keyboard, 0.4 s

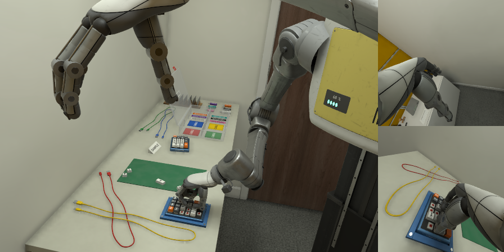R 50 664 862, -13 99 3, -95 -13 30, 9, tips 17 33 119, 18 70 123, 7 47 80, -11 43 71. L -72 121 361, 0 100 0, 87 0 49, 104, tips 9 10 133, 25 -112 135, 6 -113 135, -11 -113 131. Base. Camera 697, 3 39 92, 100 -7 0

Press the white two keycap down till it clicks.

R> a5 r25 w3 k2 l8 z11 thumb -1 -7 2 index -1 4 0 L> a2 f1
